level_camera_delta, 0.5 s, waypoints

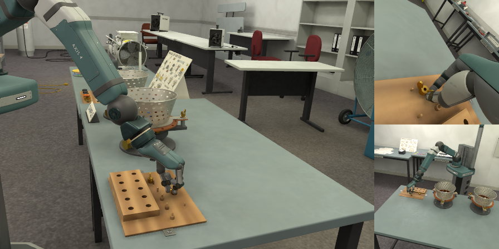R -18 437 761, 10 99 6, 88 -7 -47, 0, tips 15 38 124, 16 54 126, 6 44 74. Base. Camera 459, 2 32 95, 100 -5 0

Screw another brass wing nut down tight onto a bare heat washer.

R490477516500498500500t501511496i502490496m500500497 B500500500
